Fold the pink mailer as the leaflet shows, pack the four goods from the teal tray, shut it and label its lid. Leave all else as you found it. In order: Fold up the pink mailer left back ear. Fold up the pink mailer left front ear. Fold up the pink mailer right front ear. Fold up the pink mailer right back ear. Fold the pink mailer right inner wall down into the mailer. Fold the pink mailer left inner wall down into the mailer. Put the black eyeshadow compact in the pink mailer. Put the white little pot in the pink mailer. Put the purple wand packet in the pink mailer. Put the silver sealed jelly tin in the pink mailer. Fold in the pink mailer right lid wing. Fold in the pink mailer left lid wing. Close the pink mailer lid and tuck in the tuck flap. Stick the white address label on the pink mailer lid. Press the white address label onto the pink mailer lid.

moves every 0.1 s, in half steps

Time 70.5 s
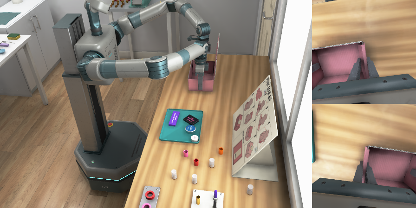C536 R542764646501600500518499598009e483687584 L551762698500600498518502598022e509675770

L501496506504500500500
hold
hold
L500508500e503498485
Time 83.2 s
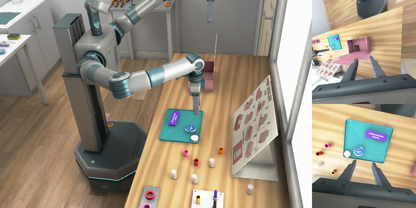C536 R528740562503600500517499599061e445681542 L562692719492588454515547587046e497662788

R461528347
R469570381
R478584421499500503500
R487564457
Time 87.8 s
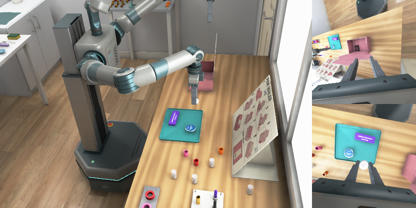C536 R528738584500600499518501598036e450678546 L562692719492588454515547587046e497662788

R516498678
R516498678e581482585
R514498679e580480592
R515496676e580480601
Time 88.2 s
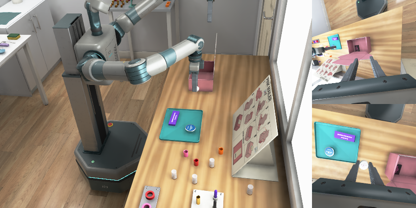C536 R531738612500600499518501598036e462675558 L562692719492588454515547587046e497662788

R515496676e580484610
R515498676e577486616
R515500676e573490622
R514502674e570494628
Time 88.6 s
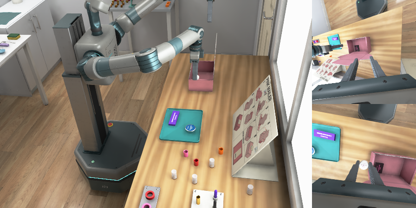C536 R533738640500600499518501598036e474671576 L562692719492588454515547587046e497662788

R514512665e564504627
R511548631e552524597
R507590589
R502622544
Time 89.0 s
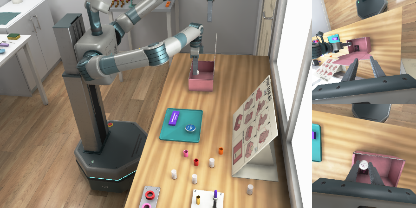C536 R536746660500600499518501598036e482673592 L562692719492588454515547587046e497662788

R500632518
R497614504
R496584502
R497548499
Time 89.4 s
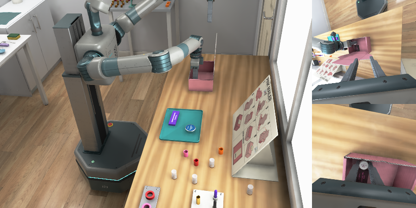C536 R536764661500600500518500598036e486684593 L562692719492588454515547587046e497662788

R497524499
hold
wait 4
R498498496
R497498495
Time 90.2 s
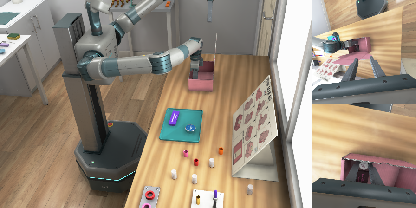C536 R536766661500600500518500598036e486686593 L562692719492588454515547587046e497662788

hold
hold
hold
hold
R497498499500500500510
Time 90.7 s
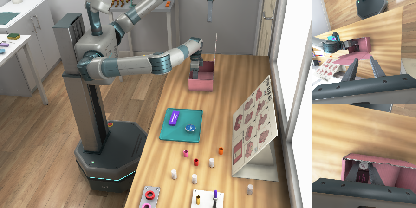C536 R536766661500600500518500598036e486686593 L562692719492588454515547587046e497662788

hold
hold
hold
R497470499
R497418499e489454505
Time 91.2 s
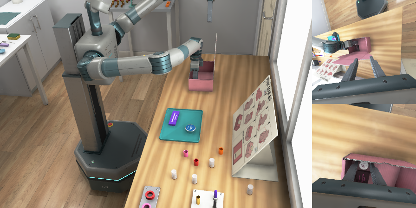C536 R535765661500600500518500598046e486685593 L562692719492588454515547587046e497662788

R495374489500506500500
R486352471500516500500
R472374445500532500500
R459418415500550500500
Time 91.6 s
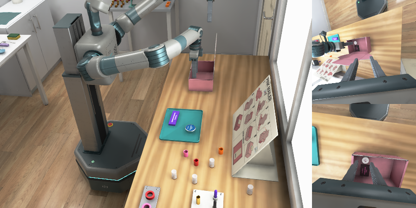C536 R534745658500600500525500597046e482674590 L562692719492588454515547587046e497662788

R449460391500566500500e442466408
R443484379500574500500e438478399
R441494375500576500500e430480397
R439496376500576500500
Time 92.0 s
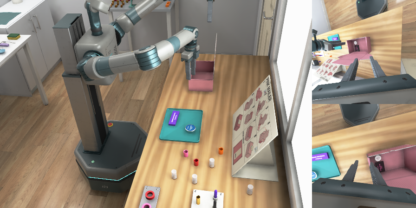C536 R526741640501600500558500581046e472669575 L562692719492588454515547587046e497662787

R439498376501576502500
R439498376501578502500
R441500375501578502500
R441500375500578500500e411500413
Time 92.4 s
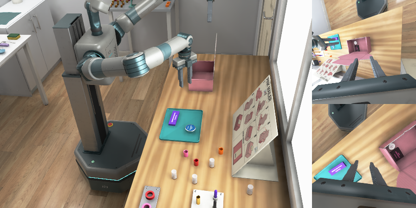C536 R517741621501600500586499551046e459668559 L562692719492588454515547587046e497662788

R441500375498576501500e410502420
R439498376498576501500e408504425
R439500376499576503500e407512428
R439506376501578502500e407518431
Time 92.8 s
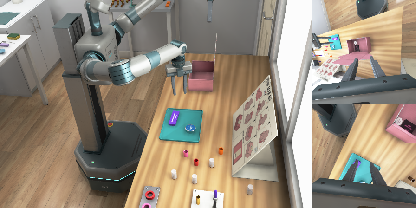C536 R508741601500600500599500511046e443668546 L562692719492588454515547587046e497662787

R447530388500570500500
R456572408500556500500
R468584438498538501500
R480566465498522501500
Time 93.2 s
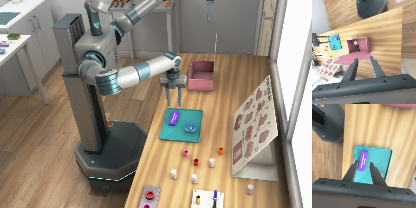C536 R501749585500600500597500478046e432674536 L562692719492588454515547587046e497662787

hold
hold
hold
hold
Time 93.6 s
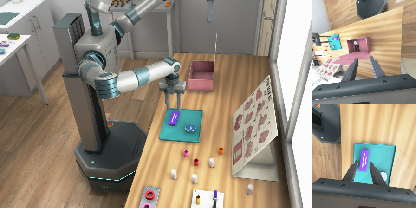C536 R500753584500600500596500473046e430676535 L562692719492588454515547587046e497662787

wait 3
R499498503
hold
R501498502
hold
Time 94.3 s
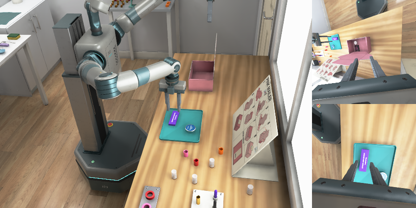C536 R500753584500600500596500473046e431676535 L562692719492588454515547587046e497662787

hold
hold
R497534499500500500506
R496568497e512526496
R496584497e513532495
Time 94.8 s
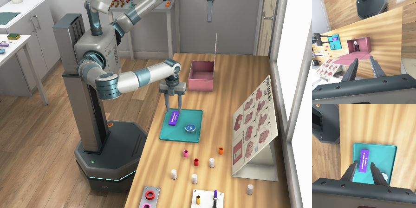C536 R500757584500600500596500473052e431678535 L562692719492588454515547587046e497662787

R497574499
R497548499
hold
hold
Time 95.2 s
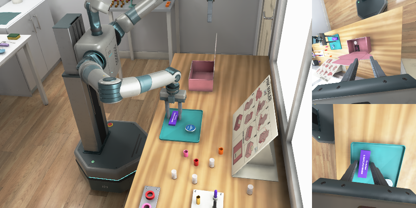C536 R500767583500600500596500473052e433682534 L562692719492588454515547587046e497662788

hold
hold
R498498501500500500494
hold
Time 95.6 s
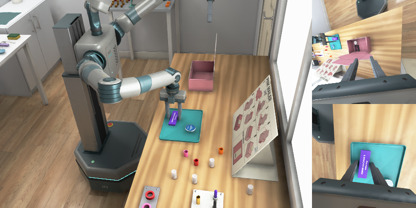C536 R500767583500600500596500473045e433682534 L562692719492588454515547587046e497662788

R498498501500500500494
hold
R498498501500500500494
hold
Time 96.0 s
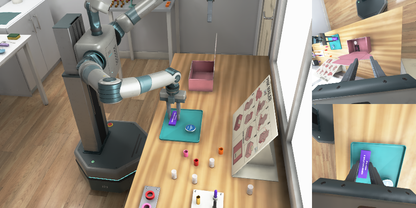C536 R500767583500600500596500473036e433682534 L562692719492588454515547587046e497662788

R498498501500500500494
hold
R498488501500500500494
R498444501
R501392506
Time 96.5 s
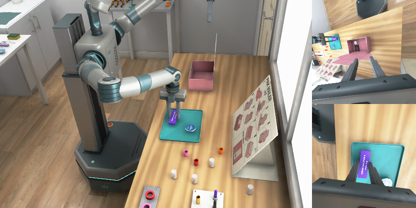C536 R500763583500600500596500473035e432681534 L562692719492588454515547587046e497662788

R509358527e503436523
R518354554500498500500e525424541
R536384594e561426563
R553424626500496500500e591436582
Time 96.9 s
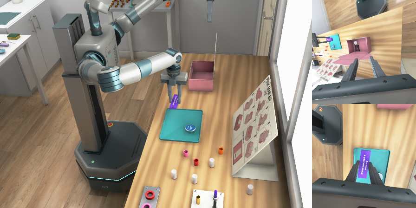C536 R504743592500600500597500474035e434671539 L562692719492588454515547587046e497662787

R564460649500496500500e613450600
R570482660500496500500e620462609
R570492664500496500500e621474618
R568496665502496499500e614480624
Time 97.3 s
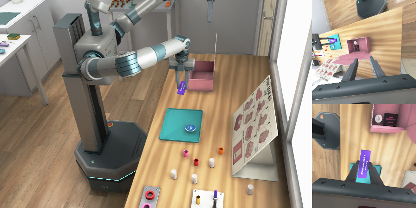C536 R515739617499600499597501476035e452663555 L562692719492588454515547587046e497662787

R568498665502494499500
R570498664
R570498664501494497500
R570498664e589506648
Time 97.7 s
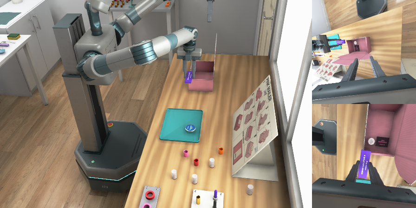C536 R526739642499600499598501479035e469661576 L562692719492588454515547587046e497662788

R570498664501496497500e580510654
R569498662501496497500e572516661
R569500662501496497500e565526664
R566510653501496497500e557538662
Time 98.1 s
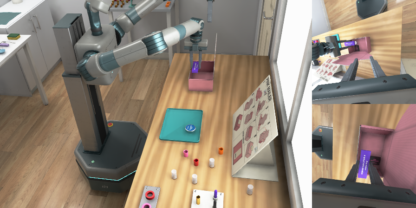C536 R538739668499600499598501481035e481663601 L562692719492588454515547587046e497662788

R553548621501496497500e547552629
R534588581
R519622542
R507634514
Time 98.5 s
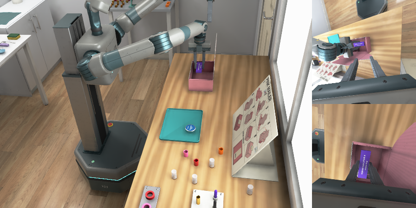C536 R544753682500600499598500482035e488671618 L562692719492588454515547587046e497662788

R500616504
R497586499
R497550499
hold
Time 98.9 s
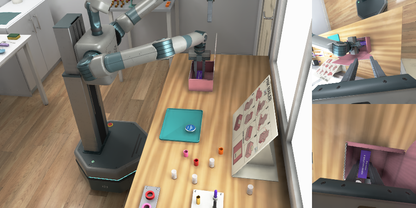C536 R544766682500600500598500482035e490680618 L562692719492588454515547587046e497662788

hold
hold
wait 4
R498496496
hold
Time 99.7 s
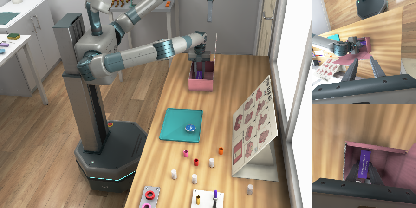C536 R544767682500600500598500482035e491681618 L562692719492588454515547587046e497662788

hold
R496498497500500500510
R496498497
hold
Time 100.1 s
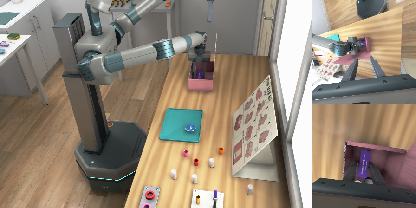C536 R544767682500600500598500482045e490680617 L562692719492588454515547587046e497662788

hold
R497466499
R497412499
R495364487e479432497
R491342464e469420480
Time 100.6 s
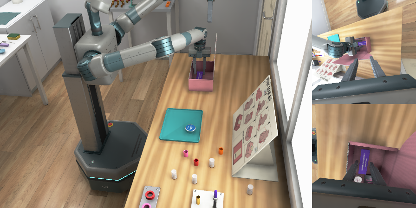C536 R544757681500600500598500482045e489675617 L562692719492588454515547587046e497662788

R484364425e465428444
R477408379e461450401
R470450343e458472369
R465476320501498502500e449486351
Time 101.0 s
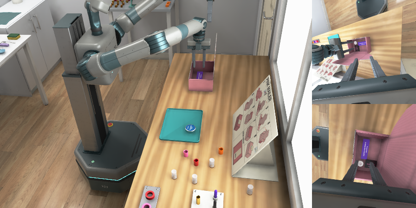C536 R541740666501600500598499482045e482665604 L562692719492588454515547587046e497662787

R464486314500492500500e444496349
R461490313497480499500e437504355
R461494318495462498500e435512363
R462498324494444496500e433518372
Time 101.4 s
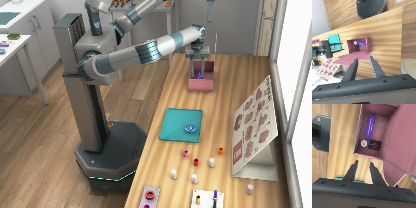C536 R536738637502600499600498491045e472664580 L562692719492588454515547587046e497662788

R466500336492430497500e432524384
R469502345491422496500e434526397
R471502353491420496500e434528406
R471502360490418494500
